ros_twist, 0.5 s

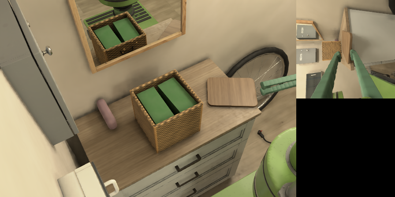R 529 -263 41, 38 90 -23, 4 -26 -97, 44. Camera -107 649 1307, 56 -23 -80, -47 -88 -8

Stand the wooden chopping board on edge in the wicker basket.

twist: {linear: {x: 0.004, y: 0.009, z: -0.064}, angular: {x: 0.48, y: 0.03, z: -0.35}}
gripper: {position: 0.044}
